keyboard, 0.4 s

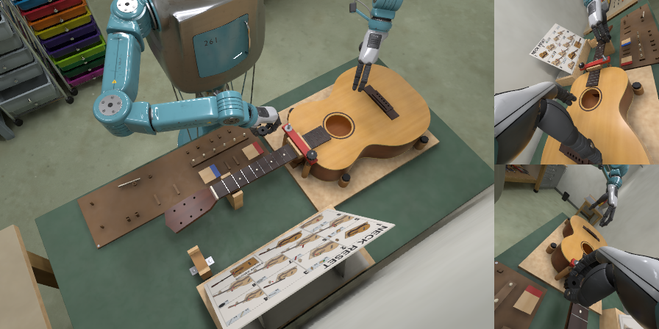R 50 907 568, 0 100 2, 92 -1 39, 22, tips 15 28 124, 24 66 125, 7 65 125. L 352 860 752, 0 100 0, 23 0 97, 96, tips 15 12 123, 21 -106 124, 4 -106 125. Base. Camera 1089, 0 89 45, 100 0 0

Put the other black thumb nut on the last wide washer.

R> d69 r9 w27 q7 x15
